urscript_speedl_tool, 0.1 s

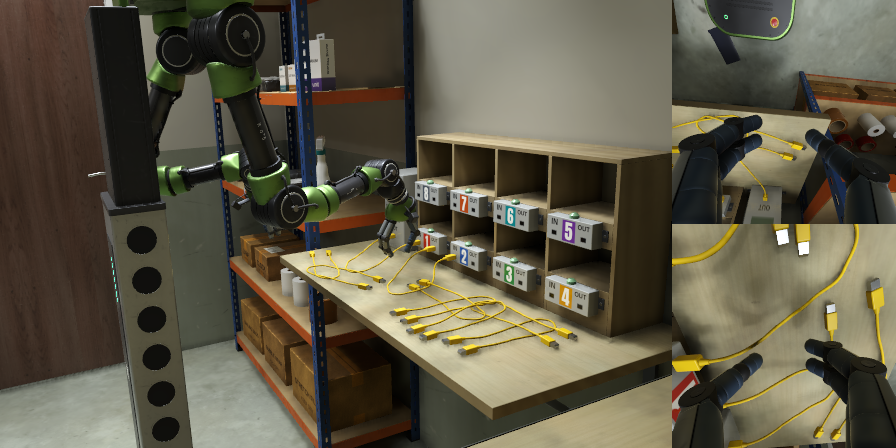R 152 466 1606, -8 99 7, -88 -4 -46, 46, tips 0 -32 145, 12 31 147, -12 31 146. L -217 425 1732, 25 96 11, -42 0 91, 46, tips 0 32 145, 12 -32 146, -12 -31 146. Base. Camera 1402, -1 23 97, 100 5 0

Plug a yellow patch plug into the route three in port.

speedl(in_tool([-0.013, 0.000, 0.001, 0.00, 0.00, 0.00]), a=5) # right
rq_move(162) # right
set_thumb([0.000, 0.000, 0.000]) # right
set_index([0.000, 0.000, 0.000]) # right
set_middle([0.000, 0.000, 0.000]) # right
speedl(in_tool([0.001, 0.014, 0.003, 0.02, 0.00, -0.01]), a=5) # left
rq_move(161) # left
set_thumb([0.000, 0.000, 0.000]) # left
set_index([0.000, 0.000, 0.000]) # left
set_middle([0.000, 0.000, 0.000]) # left
set_base([0.000, -0.105, 0.00])
